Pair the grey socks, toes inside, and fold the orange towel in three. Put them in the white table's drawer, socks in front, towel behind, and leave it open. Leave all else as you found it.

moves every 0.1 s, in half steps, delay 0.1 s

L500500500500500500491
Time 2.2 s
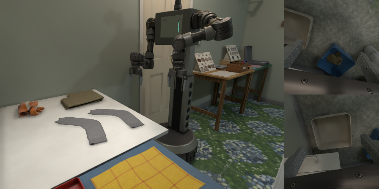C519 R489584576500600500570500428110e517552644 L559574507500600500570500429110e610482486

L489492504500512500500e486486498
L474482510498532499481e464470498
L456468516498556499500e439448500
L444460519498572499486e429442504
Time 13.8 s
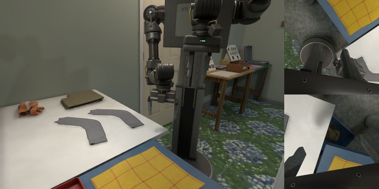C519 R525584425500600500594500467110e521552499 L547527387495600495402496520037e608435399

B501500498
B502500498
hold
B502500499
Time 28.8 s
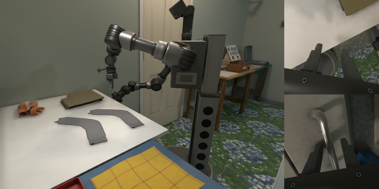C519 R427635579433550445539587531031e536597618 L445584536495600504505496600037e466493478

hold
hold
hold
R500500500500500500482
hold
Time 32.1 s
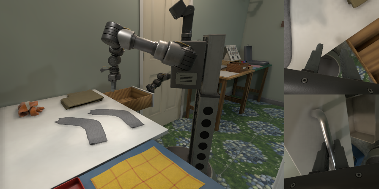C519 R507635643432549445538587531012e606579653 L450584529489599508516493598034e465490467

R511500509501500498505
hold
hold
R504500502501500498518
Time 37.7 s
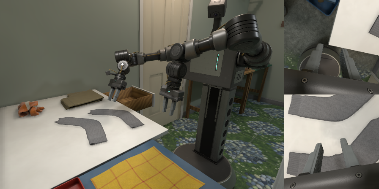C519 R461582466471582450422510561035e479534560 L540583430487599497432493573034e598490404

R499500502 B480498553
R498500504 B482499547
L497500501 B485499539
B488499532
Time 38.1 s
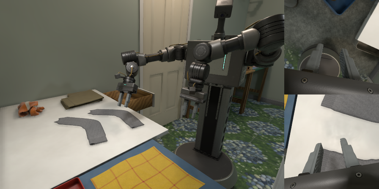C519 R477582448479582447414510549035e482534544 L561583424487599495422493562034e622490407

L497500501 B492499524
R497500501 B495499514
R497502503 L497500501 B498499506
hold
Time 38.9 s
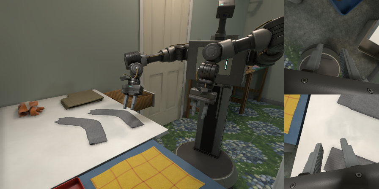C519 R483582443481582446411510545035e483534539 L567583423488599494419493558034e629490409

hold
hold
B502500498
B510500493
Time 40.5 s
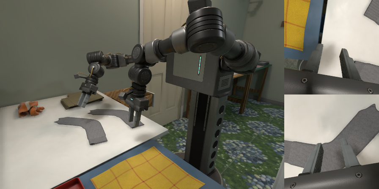C519 R411583455464582455432510572035e444534546 L483584407487599499443494582034e537490374

B546498465
B537499473
B527499480
R505496498 B516500488
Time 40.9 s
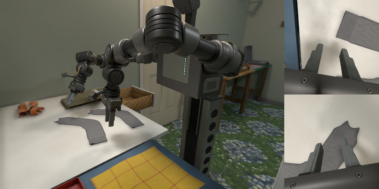C519 R393583463460582459439510578035e435534550 L461584408487599500451494587034e512490370

R506494496 L507496499
hold
hold
hold
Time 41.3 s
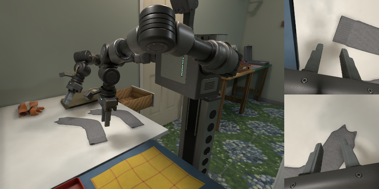C519 R393582462460582459439510579035e434534549 L461583408486599500451493587034e510490369

hold
hold
hold
R502498501
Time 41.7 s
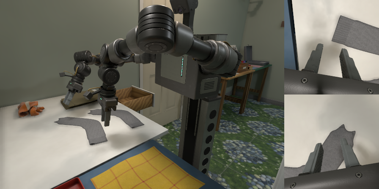C519 R392582463460582459439510579035e434534549 L460583409486599500452493587034e510490369

hold
hold
R498500499500498500500 L496502498
R491502501500484500500 L484506497502502496500
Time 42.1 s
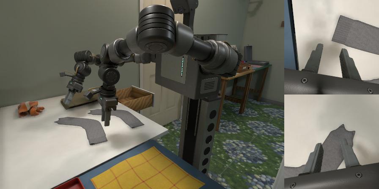C519 R392582463460582459439510579035e434534550 L460584409486599500452493587034e510490370

R481508505502468501500 L467516497503504493500
R470518509503450503500 L447530497505506489500
R463524510503438503500 L441542496506508487500
R461530509501434503500 L450540496503506488500
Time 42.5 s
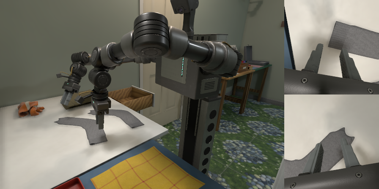C519 R387586464474582450417507555035e435534552 L450589408494600503455494589034e504496376

R462532508501436503500 L465532496503504493500
R471530507503446503500 L484516497502502496500
R480522507501460503500
R489512504501478503500 L501500498
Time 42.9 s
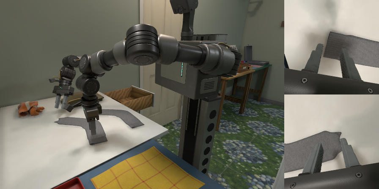C519 R380592466494583444402506520035e433531543 L446593407498600505456495590034e501501382

hold
hold
hold
R499518491 L508518508500502500500
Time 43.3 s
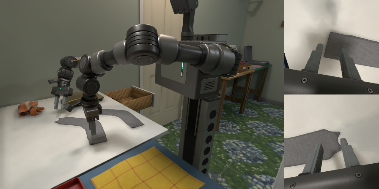C519 R380592466495583444401505517035e433531541 L446593407498600505456495590034e501501381

R499536482 L513538514500504500500
R499552476 L516552518500504500500
R497552477 L513552514500504500500
R498544484 L512544512
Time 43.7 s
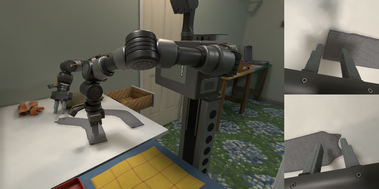C519 R379601462495583444402505517035e433535536 L448603410498600505459495591034e500507381

R499534491500500500500 L508534506
R499528497 L504528502
R501524498500500500490 L501524503500500500491
R504516500 L498516504
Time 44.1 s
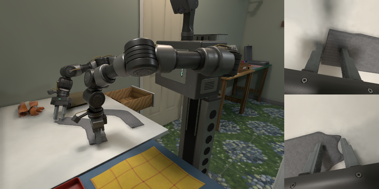C519 R379608461495583444402505516035e433538533 L449609411498600505459495591034e499511382

R507506499500500500482 L497506507500502500482
R509506499 L496506509
R506506501500500500490 L497506507500500500492
R509506499 L496506509
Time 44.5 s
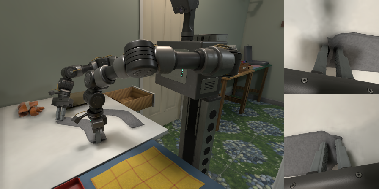C519 R381608460495582443401505516010e434539535 L449609413498600505460495591008e499511383

R509506499502500501495 L497506507500500500495
R510506498503500499495 L496506509
R507506499 L494506508
R506506501
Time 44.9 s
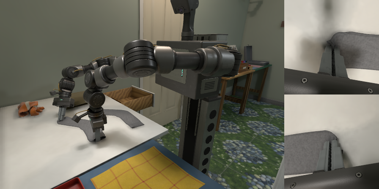C519 R383608460495583444401505516002e434540536 L448609414497600505459495591002e498512384

L498506504
hold
R500504500 L499504502
R500494500 L499492502
R500480500 L499480502
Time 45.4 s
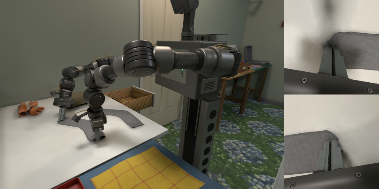C519 R383608460495583444401505516002e434539537 L448609414497600505459495591002e498511384

R502470501 L500472500
R502470501 L503470499
R502480501 L503480499
hold
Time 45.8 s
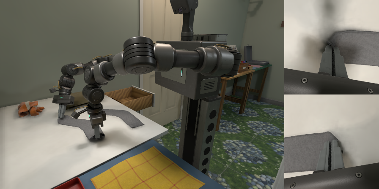C519 R383602460495583444401505516002e433537538 L448604415497600505460494591002e499508384

hold
hold
R500500500
hold
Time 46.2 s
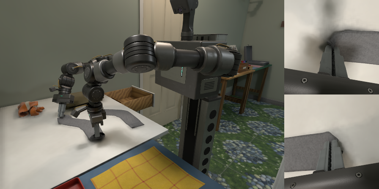C519 R383602460495583444402505516002e433537538 L448603415498600505460495591002e499508384

hold
hold
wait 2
R514476513505494493500 L507474514496498498500
R528454527511488485500 L518448529494496498500e501454518
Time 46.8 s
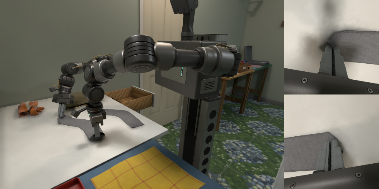C519 R383602461496583445401506516002e433535538 L448603415498600505459495591002e499506384

R541432542513484480500 L529426545495496496500
R552426551517482477500e492418494 L539422556496496494500
R559430556524486475500e494408498 L549428564501496494500
R563438562527490477500e500412504 L557438570505496493500
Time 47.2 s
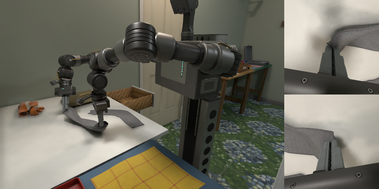C519 R392589469514588454402519506002e431520537 L454589425500600501457499590002e500495388

R566444563527494477500e504418511 L564444573509498493500
R566444563527494477500e507416509 L564446575509498493500
R569448567529494478500e510420502 L565450576509496493500
R567448566529494478500e514422502 L565450576511496494500
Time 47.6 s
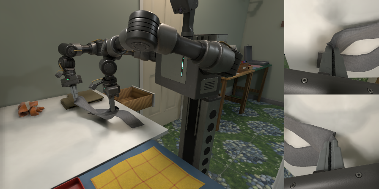C519 R405577482529591472406532507002e433504540 L467577440504600507455496589002e501489389

R567454566527496479500e517426507 L567456577512496492500
R569464569525496482500e517434516 L571466578512498492500
R571486574523494486500e520446535 L575488580513498490500
R571504574519494491500e520456545 L576506581513496490500
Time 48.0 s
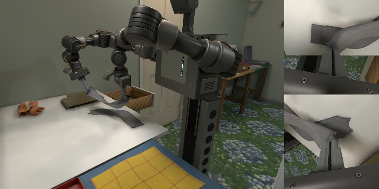C519 R419569495541590490410542511002e436491544 L481569456508599515452491587002e501487391

R569516573517496492500e521462548 L578518581513496490500
R569520573516496494500e519472547 L577522579512496492500
R568526570517494496500e514494549 L576526576512498492500
R560534558514494502500e509508545 L570534565509496493500
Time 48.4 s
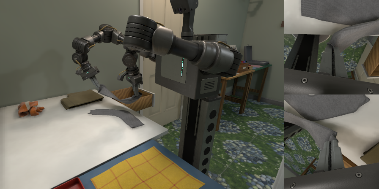C519 R433573511546589502412545513002e440486555 L497573472514596523449486585002e497495397

R523554517505492513500e497528523 L537554520498496499500
R486572472497492523500 L500572470489496506500
R468574447493492525500 L477574442483498508500
R465564444492494525500 L473564441483498508500
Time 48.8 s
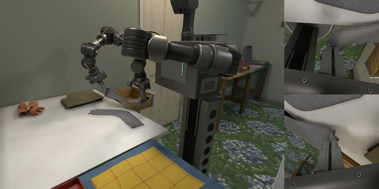C519 R436585512536593506407535510002e438492555 L503585474513597521447489584002e495503399

R469556452492496525500e485540480 L475556446485498511500
R470550459493496525500e486542483 L477552451485498511500
R469550456495496526500 L477550451485500509500
R467548451494498528500 L476548450483500508500
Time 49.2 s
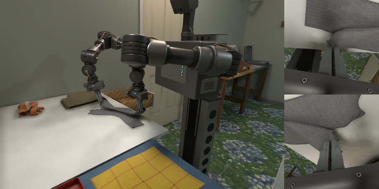C519 R430597502519598503402519505002e435500550 L498597463506599510447494585002e494507399

R469542452495498526500 L476542449485500509500
R474532458496498524508 L478534454485500509510
R478520475497500516500 L490520467491500505508
R482508492497500507526 L502508481497500503526
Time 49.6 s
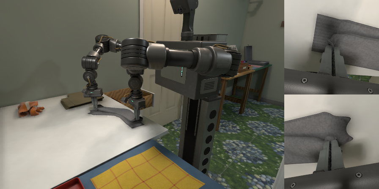C519 R424605493502600501400502503003e433504544 L493605453500600500447500585008e494509398

R482500501 L509500484
R480494502500500500522 L512494483500500500535
R480486500 L512486483
R481476498 L510478482
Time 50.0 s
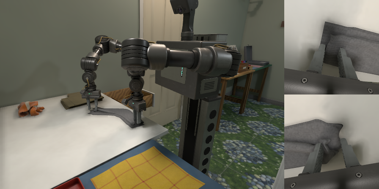C519 R419605493500600500400500503046e433504544 L495604450500600500447500585040e495508395

R491462492 L500464485
R498452484501500498500 L489450489502500501500e512452481
R507454473500500489500 L477454488508500506500
R510466467499500482500 L469466487515500511500
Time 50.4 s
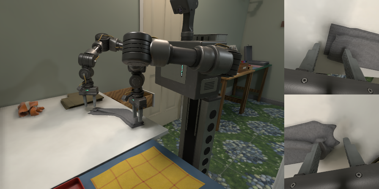C519 R418597491501600500400501503046e434499541 L494596447499600501447499585045e498501390

R507482473500500485500 L476482490514500508500
L489494495
hold
hold
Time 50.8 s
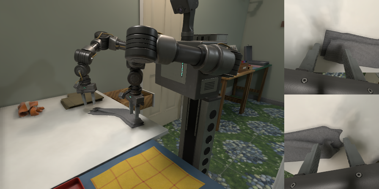C519 R419593486510600500401510503046e434498538 L490593445495599509448490585045e500500384

hold
hold
hold
R501500498 L501502498
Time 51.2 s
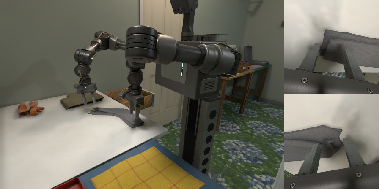C519 R419593486510600500401510503046e434498538 L490593445495600508448490585045e500500384

hold
hold
hold
R503516512500500500505 L508516506
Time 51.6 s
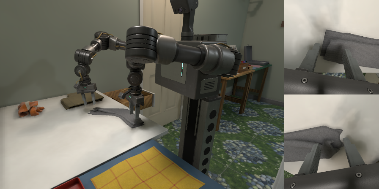C519 R419593486510600500401510503046e434498538 L490593445495600508448490585045e500501384

R504534526499500502510 L516534513
R507548535 L520548519
R505552535499500502510 L520550519502500501500
R505546524 L516544513
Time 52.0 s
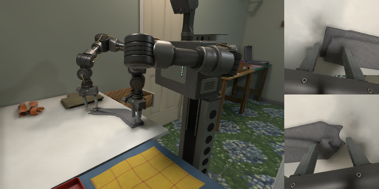C519 R420602492509600500400509503056e433503543 L494602449495599509448490585045e497508387

R503536512 L510536507
R503528503 L504530500
R501526503500500500489 L502526501500500500489
R504516502 L498514504
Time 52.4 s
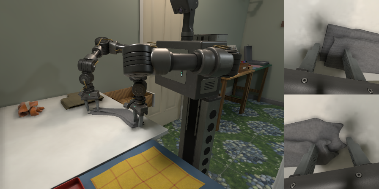C519 R420609494508600500400508503056e433508544 L495609449494599509448489585045e497514388

R511506500500500500478 L497506507500500500481
R513506499e500498500 L493504510
R511504500500500500488e501494498 L492504509500500500491
R513504501 L493502510
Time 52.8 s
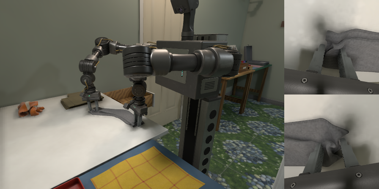C519 R423609494508600500400508503023e433507544 L494609451494599509448489585018e496515390

R513504501500500500490 L495502507500500500491
R513504501500500500489 L494502508
R511504500500500500493 L495502507500500500495
R513504501500500500494 L494502508500500500495
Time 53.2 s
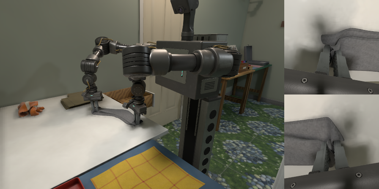C519 R425608494508600499400508503006e433507545 L493609453494599509448489585004e496515391

R513504501 L494502508
R510504502
hold
R502504501503500499490
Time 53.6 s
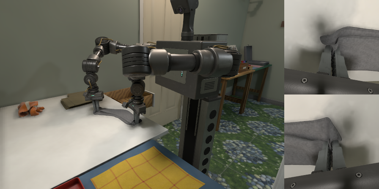C519 R427608494508600499400508503006e433507545 L492609454494599509448489585004e495515392

R500502500
R500492500500500500500 L500492500
R502484501 L500482500
R502484501 L500484500
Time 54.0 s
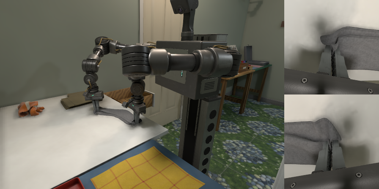C519 R427607494508600499400508503005e433506545 L492607454494599509448489585004e495513392

L500492500
hold
hold
hold
